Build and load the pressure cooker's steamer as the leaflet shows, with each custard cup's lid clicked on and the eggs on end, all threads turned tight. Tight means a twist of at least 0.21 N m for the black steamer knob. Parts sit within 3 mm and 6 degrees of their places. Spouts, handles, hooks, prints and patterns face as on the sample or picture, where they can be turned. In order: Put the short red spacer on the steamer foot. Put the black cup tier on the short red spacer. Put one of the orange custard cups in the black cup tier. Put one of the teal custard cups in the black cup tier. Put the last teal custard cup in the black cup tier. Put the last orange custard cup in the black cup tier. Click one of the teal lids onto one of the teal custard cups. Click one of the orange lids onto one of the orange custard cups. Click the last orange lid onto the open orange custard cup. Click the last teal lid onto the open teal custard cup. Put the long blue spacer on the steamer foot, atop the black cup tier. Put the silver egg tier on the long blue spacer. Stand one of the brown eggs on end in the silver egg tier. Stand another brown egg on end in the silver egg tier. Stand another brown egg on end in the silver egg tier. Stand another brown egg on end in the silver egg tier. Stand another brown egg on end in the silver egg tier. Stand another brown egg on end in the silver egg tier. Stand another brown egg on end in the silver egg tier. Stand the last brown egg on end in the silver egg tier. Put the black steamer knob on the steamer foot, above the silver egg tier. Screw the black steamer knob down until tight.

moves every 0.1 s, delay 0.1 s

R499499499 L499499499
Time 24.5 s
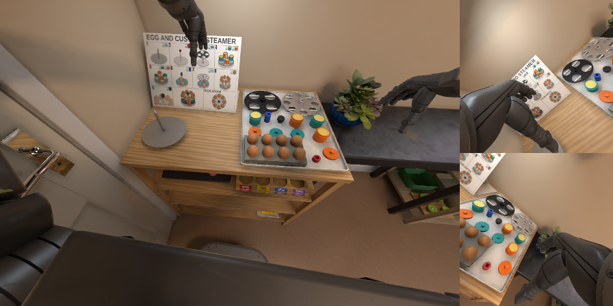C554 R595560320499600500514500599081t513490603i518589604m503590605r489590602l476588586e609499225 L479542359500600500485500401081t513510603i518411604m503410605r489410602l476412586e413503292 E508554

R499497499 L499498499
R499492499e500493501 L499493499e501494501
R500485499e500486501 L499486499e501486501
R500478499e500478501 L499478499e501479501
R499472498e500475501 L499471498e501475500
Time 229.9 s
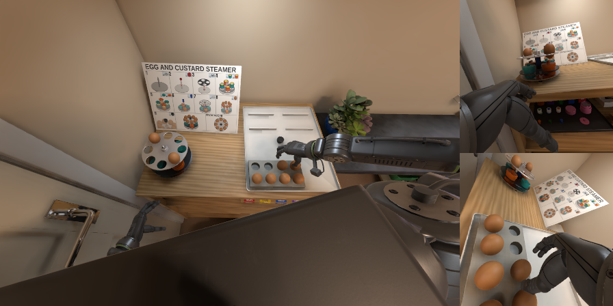C560 R555636319500600500424500566052t512507605i520572605m505572605r492534555l482533550e623549270 L433656270548578540533527409081t513510603i518411604m503410605r489410602l476412586e427596166 E485560

R500509499
R500518499
R499525499
R499525499t500503500i500497500m500497500
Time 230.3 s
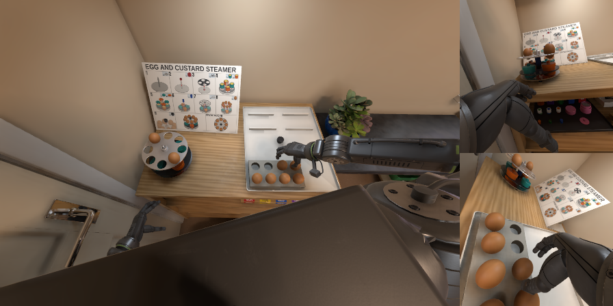C560 R556640319500600500425500566052t512507605i520572605m505572605r492534555l482533550e622551272 L433656270548578541533527409081t513510603i518411604m503410605r489410602l476412586e427596166 E485560

R499520499t500505500i500495500m500495500
R500513499m500495500
R500506499t500504500i500495500m500495500
Rt500504500i500495500m500495500
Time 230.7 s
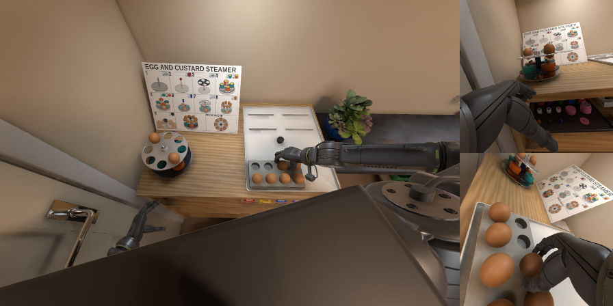C560 R556647319500600500424500566043t512511605i520567605m505567605r492534555l482533550e621554275 L433656270548578540533527409081t513510603i518411604m503410605r489410602l476412586e427596166 E485560

Rt500504500i499500500m500501500
Rt500504500m500501500
Rt500504500
R500500500t500504500
Rt500504500
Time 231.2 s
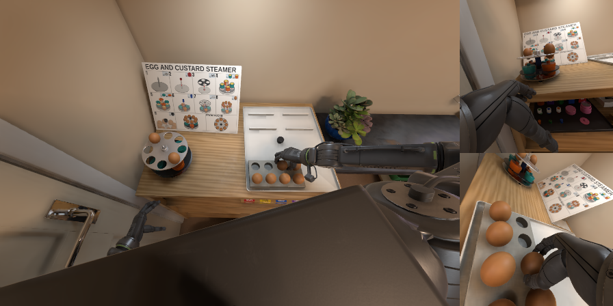C560 R556647319500600500424500566037t512517605i520567605m505567605r492534555l482533550e621554275 L433656270548578541533527409081t513510603i518411604m503410605r489410602l476412586e427596166 E485560

R499498500t500501500m500499500
R500490500t500505499i500497500m500497499r500500499
R498479500t501510498i500494500m500494499r500500497l500500498
R488467502t501512497i500493499l501500498
R475460504500499500500m500494499
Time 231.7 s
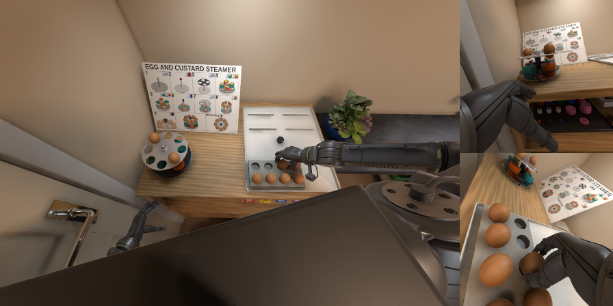C560 R555643319500600500425500566035t513518605i520566606m505566605r492534554l482533549e622552273 L433656270548578540533527409081t513510603i518411604m503410605r489410602l476412586e427596166 E485560

R459464509500497500500t501512498i499493499m500493499r500500498l501500498
R446474512500496500500r500500498
R438483514500496500500r500500498l500500498e480524545
R435487515500496500500
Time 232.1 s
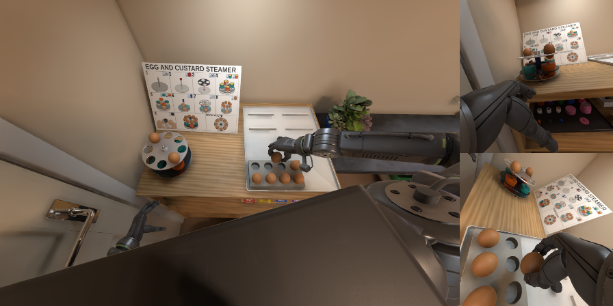C560 R541632322500600500422500563035t513518605i520566605m505566605r492534551l483533547e619556281 L433656270548578541533527410081t513510603i518411604m503410605r489410602l476412586e427596166 E485560

R435489515501496500500t501513497i499494499r500500498l500500498
R435490514501496500500
R434490513501496501500
R434489514500496501500r499501498l500501499
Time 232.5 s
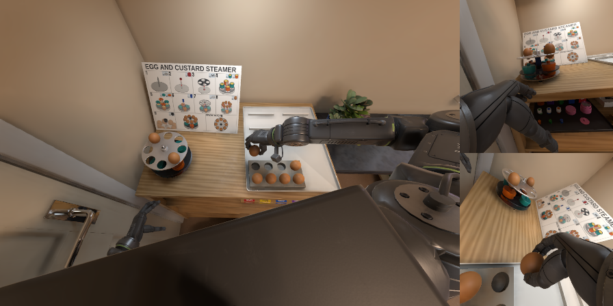C560 R518628327501600500420501559034t513519605i520566605m505566605r492533549l482533545e605565299 L433655270548578540533527409081t513510603i518411604m503410605r489410602l476412586e427596166 E485560

R435489514500496501500e447512544
R435489514501496500500
R435490514501496500500
R435490513501496500500r500501499l500501499
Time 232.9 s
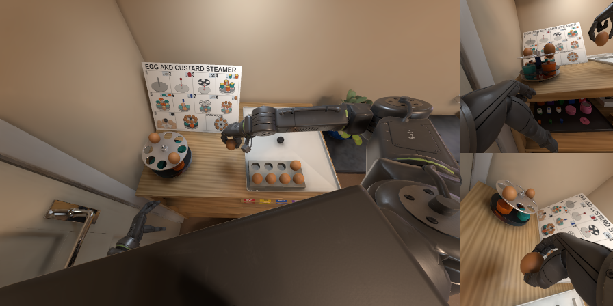C560 R495625333501600500417501555034t513519605i520566605m505566605r491534548l482534544e586569314 L433656270548578540533527409081t513510603i518411604m503410605r489410602l476412586e427596166 E485560

R436490513500496501500
R436489513500496501500
R436489514501496501500e438498517
R436489514501496501500e437495513
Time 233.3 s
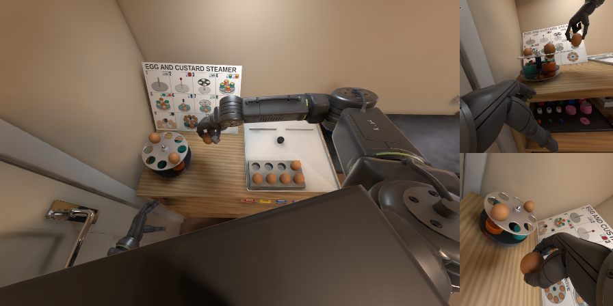C560 R473621338501600499414501551034t513519605i520566605m505566605r492535547l482535543e565570322 L433656270548578540533527409081t513510603i518411604m503410605r489410602l476412586e428596166 E485560

R436490514501496501500e436493509
R436490514501497501500
R440491513501497501500
R447493512501497501500
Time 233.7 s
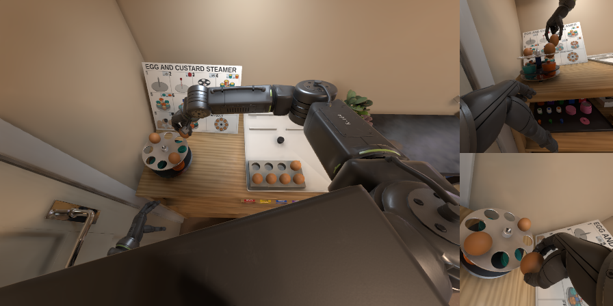C560 R450618343501600500412501547034t513519605i520566605m505566605r492535547l482535543e543568324 L433656270548578540533527409081t513510603i518411604m503410605r489410602l476412586e428596165 E485560

R458496510501497501500
R469500508
R481503505
R491505504
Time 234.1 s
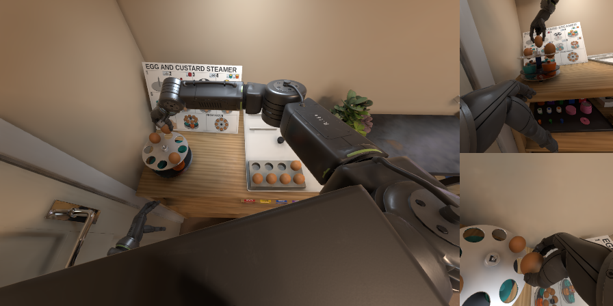C560 R435617346501600500410501544034t513519605i520566605m505566605r492535547l482535543e529567322 L433656270548578540533527409081t513510603i518411604m503410605r489410602l476412586e428596165 E485560

R497504502
hold
hold
hold
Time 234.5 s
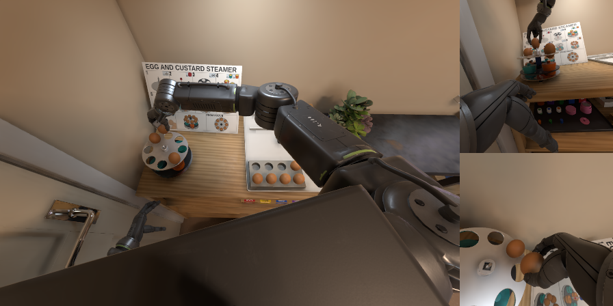C560 R433618347500600500410500544034t513519605i520566605m505566605r492535547l482535543e528568321 L433656270548578540533527409081t513510603i518411604m503410605r489410602l476412586e428596165 E485560

R502506499
R503513500
R503519500
R503520499
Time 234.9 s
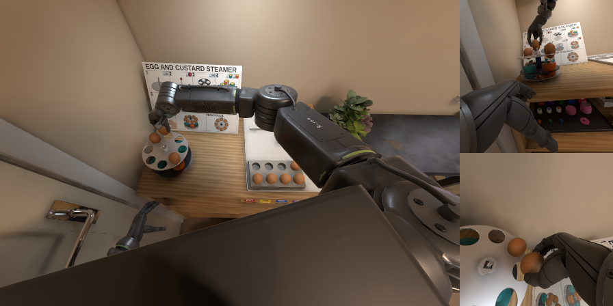C560 R433622347500600500410500544034t513519605i520566605m505566605r492535547l482535543e528570321 L433656270548578540533527409081t513510603i518411604m503410605r489410602l476412586e428596166 E485560

R502519499
R502516499
R502512499t500512497r500501500
R502507500t500509498i500495500m500495499
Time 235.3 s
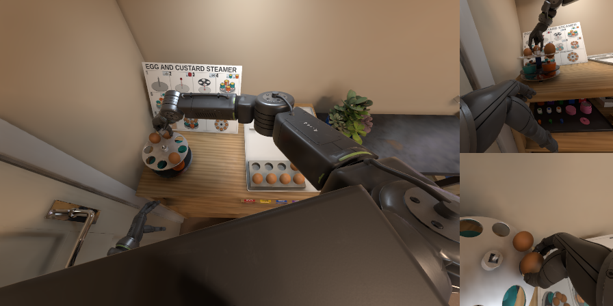C560 R434628347500600500410500544035t513518605i520566605m505566605r492535547l482535543e527573320 L433656270548578540533527409081t513510603i518411604m503410605r489410602l476412586e428596166 E485560

Rt500503500i500499500m500498500
R501501499t501500500i500501500m500501500r500499500
R501500499t500499500i500501500m500501500
Rt500499500i500502500m500502500
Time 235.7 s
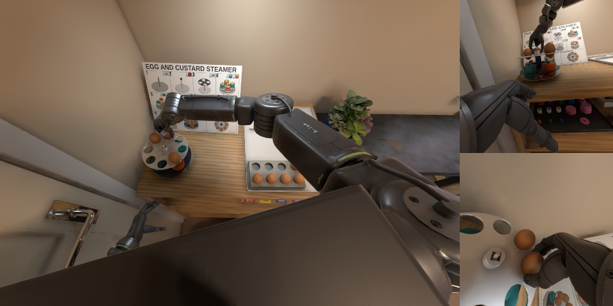C560 R434629347500600500410500544038t513517605i520567605m505567606r492535547l482535543e527574319 L433656270548578540533527409081t513510603i518411604m503410605r489410602l476412586e428596166 E485560

Rt500498500i500503500m500502500
Rt500493500i500506500m500505500r500500501l500499501
Rt500491500m500505500r500499503l500500502
Ri500502500m500502500r500501504l500499503
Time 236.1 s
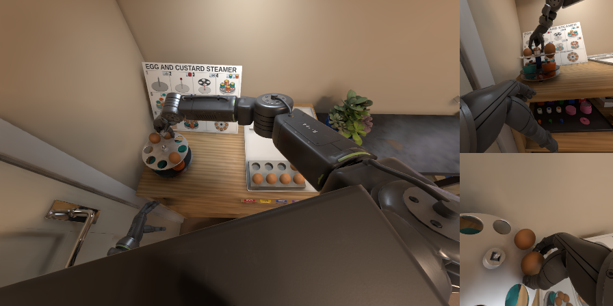C560 R434630347500600500410500544050t512510605i520573605m505572606r492534549l481535544e527574319 L433656270548578540533527409081t513510603i518411604m503410605r489410602l476412586e428596166 E485560

Ri500499500r500499505l501498503
Rl501499504
Rr500500502l500500503
R501498499r500500502
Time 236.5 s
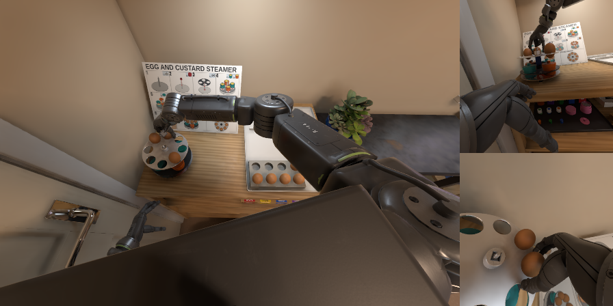C560 R434630347500600500410500544052t513507605i520572605m505572606r492534553l482533548e527574319 L433656270548578540533527409081t513510603i518411604m503410605r489410602l476412586e428596166 E485560

R501490499l500500501
R502478499r500500502e501486506
R504463499l501499501
R509454498t500499500i500501500m500501500
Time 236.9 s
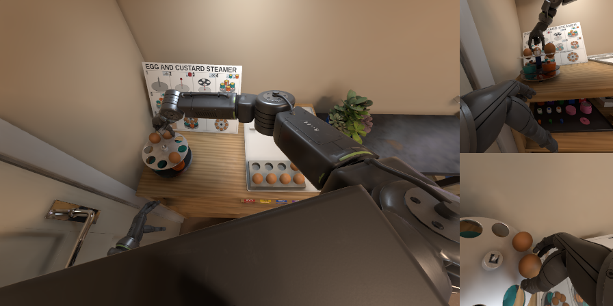C560 R434621347500600501410500544052t513507605i520572605m505572606r492534555l482533550e528570321 L433656270548578540533527409081t513510603i518411604m503410605r489410602l476412586e428596166 E485560

R526464494500499500500
R546482490
R560498488
R565506487499499500500e565503503
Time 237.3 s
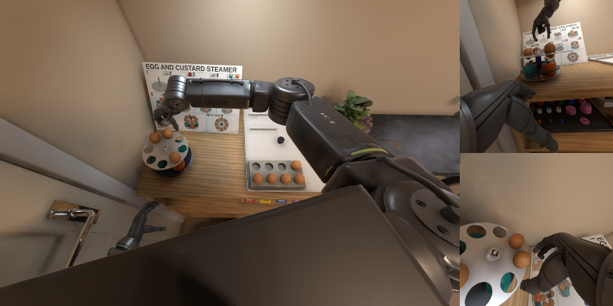C560 R447615344500600501410499544053t513507605i520572605m505572606r492534555l482533550e543567325 L433656270549578540533527409081t513510603i518411604m503410605r489410602l476412586e428596166 E485560

R565509486e564500499
R565509486499498499500e563501494
R565509485e563501489
R565510486499498499500e564501484
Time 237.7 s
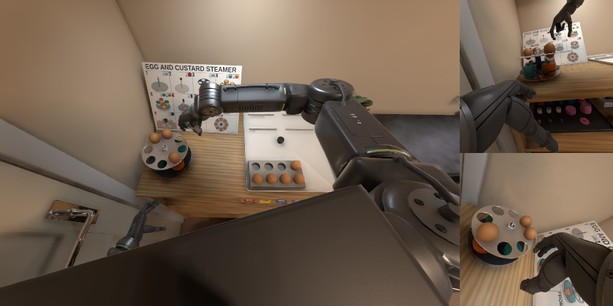C560 R468618340500600501409499542053t513507605i520572605m505572606r492534555l482533550e565568323 L433656270548578540533527409081t513510603i518411604m503410605r489410602l476412586e428596166 E485560

R565511485e562499480
R565510486499498500500e560496476
R565510486e559493472
R565510486
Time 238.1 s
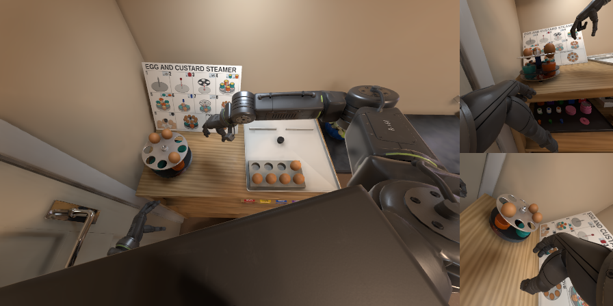C560 R493621335499600501409499541053t513507605i520572605m505572606r492534555l482533550e586567315 L433656270548578540533527409081t513510603i518411604m503410605r489410602l476412586e427596166 E485560

R565510485500499499500
R565510485500498499500
R565510485
R565510486
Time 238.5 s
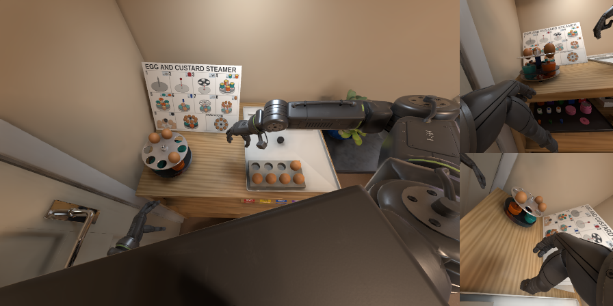C560 R513624331500600501408499539053t513507605i520572605m505572606r492534555l482533550e604563301 L433655270548578540533527409081t513510603i518411604m503410605r489410602l476412586e427596166 E485560

R565510486499499499500
R564510486
R563510486499498500500
R563510486
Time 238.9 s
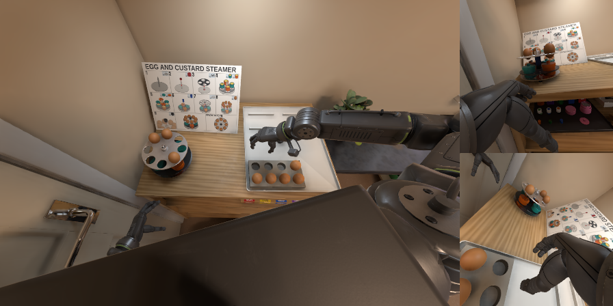C560 R535628326500600500408500538053t513507605i520572605m505572606r492534555l482533550e617556284 L433655270548578540533527409081t513510603i518411604m503410605r489410602l476412586e427596166 E485560

R563509487
R563509487500499499500
R558508488500499499500
R551508489
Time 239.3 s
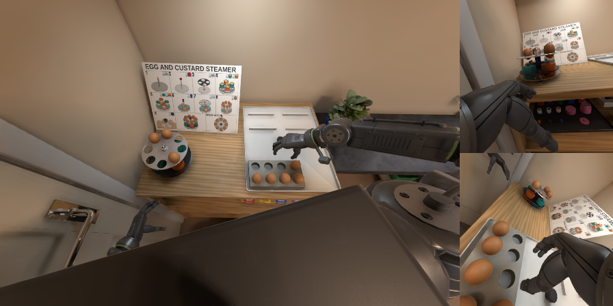C560 R560632321500600501407500537053t513507605i520572605m505572606r492534555l482533550e623549269 L433655270548578541533527409081t513510603i518411604m503410605r489410602l476412586e427596166 E485560

R540509492500499500500
R529510494
R516509497
R506508498
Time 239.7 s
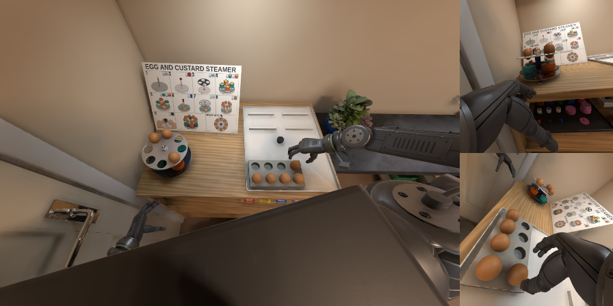C560 R569635319499600501407499536053t513507605i520572605m505572606r492534555l482533550e624546264 L433655270548578541533527409081t513510603i518411604m503410605r489410602l476412586e427596166 E485560

R501505499
R499503499
hold
hold
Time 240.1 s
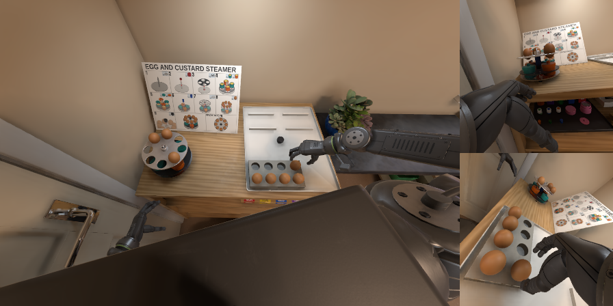C560 R569636319500600500407500536053t513507605i520572605m505572606r492534555l482533550e624547264 L433655270548578541533527409081t513510603i518411604m503410605r489410602l476412586e427596166 E485560

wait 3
R498499500
hold
R498500500
hold
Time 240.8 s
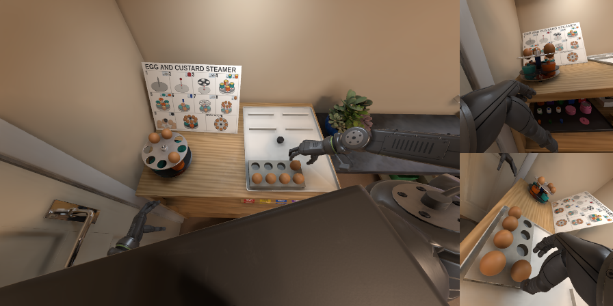C560 R569636319500600500407500536053t513507605i520572605m505572606r492534555l482533550e624547265 L433655270548578541533527409081t513510603i518411604m503410605r489410602l476412586e427596166 E485560

R499500500
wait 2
R500509500
R500518500500499500500
R500525499
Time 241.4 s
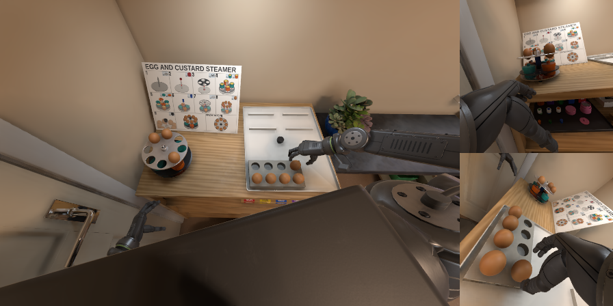C560 R569639319500600500407500536053t513507605i520572605m505572606r492534555l482533550e624548266 L433655270548578541533527409081t513510603i518411604m503410605r489410602l476412586e427596166 E485560

R500525500t500501500i500498500m500497500
R500520500t500503500i500495500m500495500
R500513499t500504500m500495500
R500506499i500495500m500494500
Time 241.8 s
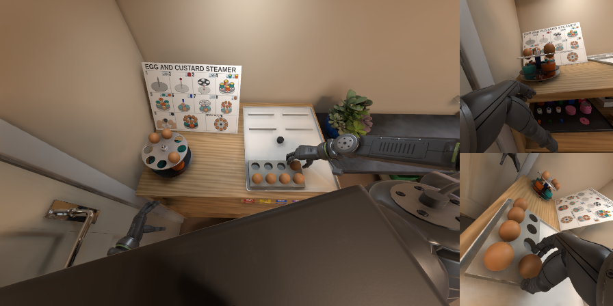C560 R569647319500600500407500536046t513509605i520568605m505568606r492534555l482533550e623551270 L433655270548578540533527409081t513510603i518411604m503410605r489410602l476412586e427596166 E485560

Rt500504500i500495500m500494500
R499500500i500495500m500494500
Rt500504500i500497500m500499500
Rt500504500i499500500
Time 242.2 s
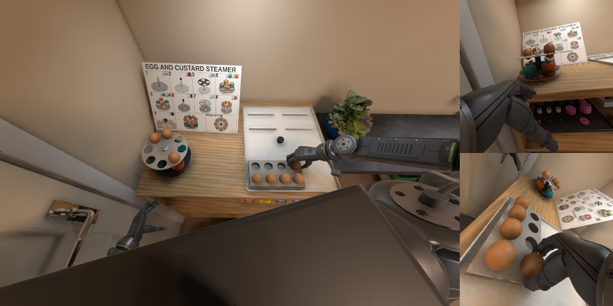C560 R569647319500600500407500536038t513513605i520564606m505564606r492534555l482533550e623551271 L433655270548578540533527409081t513510603i518411604m503410605r489410602l476412586e427596166 E485560

Rt500505500
Rt500505500
R500498499t500502499i500497499m500497499
R500489500t500506498i500494499m500494498r500500498l500500499
R498477500t501508498m500493498l500500498
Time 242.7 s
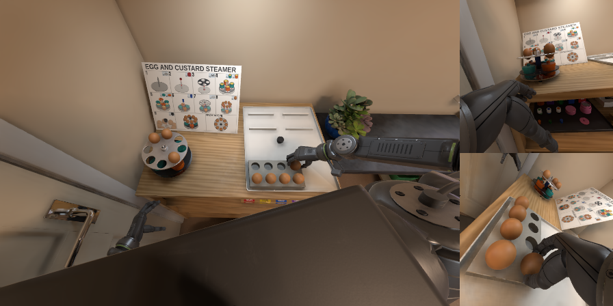C560 R569646319500600500407500536036t513515604i520564605m505563605r492534555l482533550e623551270 L433655270548578540533527409081t513510603i518411604m503410605r489410602l476412586e427596166 E485560

R492461499t501509499m500495499r500500497
R484450498l501500498e505488479
R469449498t501511499i500495500m500495499r500500498l501500498e503493486
R455455498t501512498r500500498
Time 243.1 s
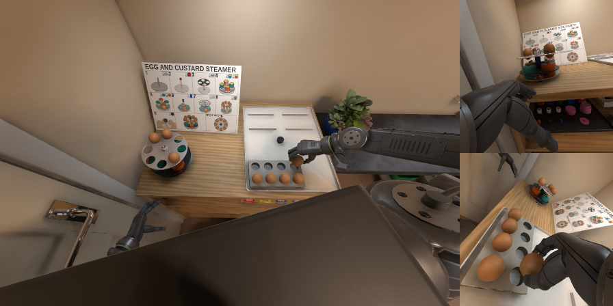C560 R562629319500600501406500535035t513516605i520564605m505563605r492534552l483533547e624547264 L433656270548578541533527409081t513510603i518411604m503410605r489410602l476412586e427596166 E485560

R443466497500499500500i499494499m500494498r500500498l500500498
R436476497r500500498l500500498
R432484497500499500500r500500498
R431489497
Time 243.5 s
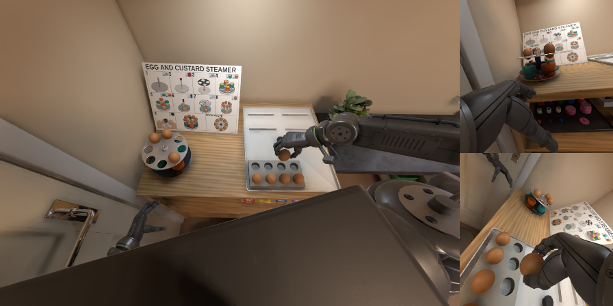C560 R543621318501600500406500534034t513516605i520563605m505562605r492534550l483533545e622550273 L433656270548578541533527409081t513510603i518411604m503410605r489410602l476412586e427596166 E485560

R430491497500499501500m500495499r500501498l500501499
R430492497500499501500
R430493496500499501500
R430493496e452523559
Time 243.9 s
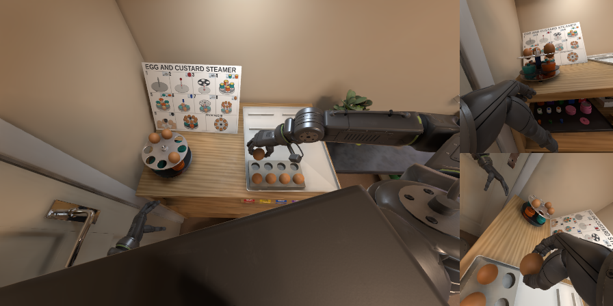C560 R516619317501600500405501532034t513516605i520563605m505563605r492535548l482534544e612559293 L433656270548578540533527409081t513510603i518411604m503410605r489410602l476412586e427596166 E485560

R430493496500499501500
R431492496t500512498r499501499l500501499
R431493496
R431493496501499500500
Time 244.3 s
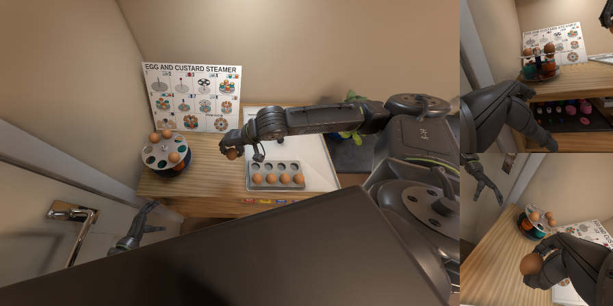C560 R492616316500600500405501531034t512516605i520563605m505563605r491535547l482535543e592566311 L433656270548578540533527409081t513510603i518411604m503410605r489410602l476412586e427596166 E485560

R431492496
R431492495500498501500e429507527
R431492496e429505520
R432493496e428502514
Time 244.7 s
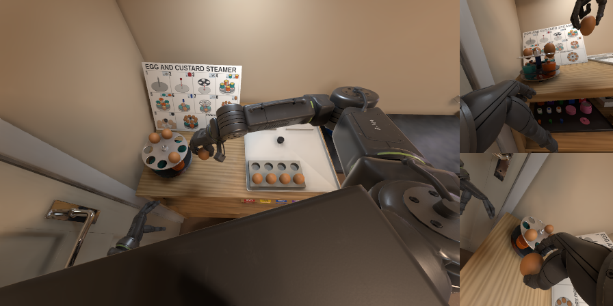C560 R468614314501600500404501530034t512516605i520563605m505563605r491535547l482535543e567570322 L433656270548578540533527409081t513510603i518411604m503410605r489410602l476412586e427596166 E485560

R432493496501499501500e430502508
R433494496e431499503
R436498496501499501500
R443503497500499501500
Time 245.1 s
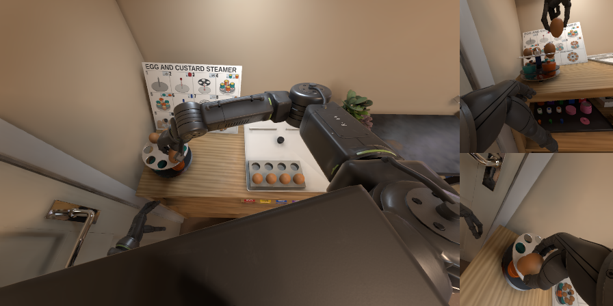C560 R447612313501600500404501529034t512516605i520563605m505563605r491535547l482535543e543570324 L433656270548578540533527409081t513510603i518411604m503410605r489410602l476412586e428596166 E485560

R457510498
R472515499500499501500
R486516499
R495513500
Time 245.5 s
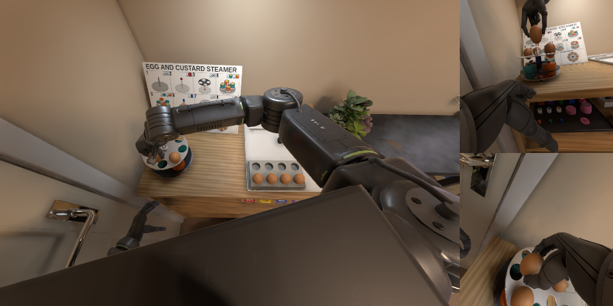C560 R434616313500600500404500528034t512516605i520563605m505563605r491535547l482535543e531572321 L433656270548578540533527409081t513510603i518411604m503410605r489410602l476412586e428596166 E485560

R500508500
hold
hold
Rt502512498r500501500
